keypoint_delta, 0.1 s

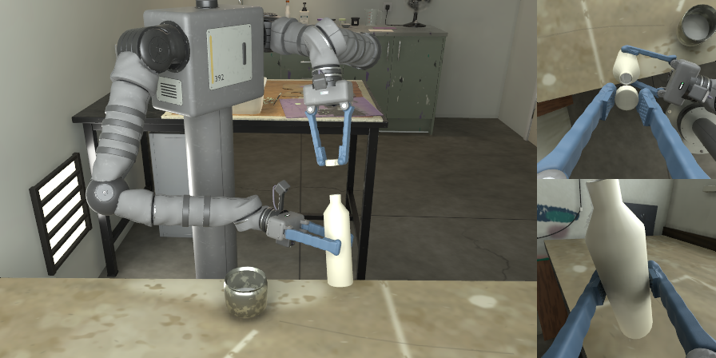R 154 549 903, 83 1 -56, -54 -25 -80, 49. L 137 376 969, 7 94 -34, -89 21 39, 28. Camera 681, 0 40 92, 100 0 0

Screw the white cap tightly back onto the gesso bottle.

R500500500497498496503500505 L500500500509498496491502504
